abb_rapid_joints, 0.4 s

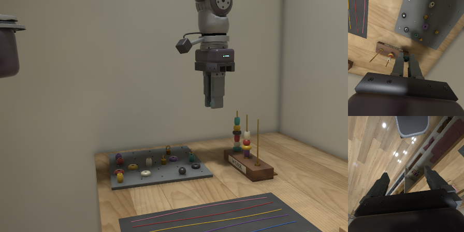R joints -13 6 37 118 0 19 13, 326 -126 221, 0 0 -100, 0 100 0, 94. L joints 57 45 20 81 -1 35 -1, 304 567 158, -1 -1 -100, -82 57 1, 17. Torso joints 815. Base. Camera 590 -124 291, -49 85 -21, 87 49 -4
T_ROB_R: MoveAbsJ [-13.1,6.1,36.8,117.9,0.0,19.2,13.0], vmax, fine, tool0;
T_ROB_R: g_MoveTo 94.0;
T_ROB_L: MoveAbsJ [57.0,44.7,20.3,80.8,-0.7,34.8,-1.4], vmax, fine, tool0;
T_ROB_L: g_MoveTo 16.7;
Set_torso [814.9];
Set_base [0.0,0.0,0.0];

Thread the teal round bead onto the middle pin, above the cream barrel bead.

T_ROB_R: MoveAbsJ [-13.1,6.0,36.8,118.0,0.0,19.2,13.0], vmax, fine, tool0;
T_ROB_L: MoveAbsJ [51.0,53.0,14.6,68.9,-0.2,43.7,-4.0], vmax, fine, tool0;
T_ROB_L: g_MoveTo 13.8;
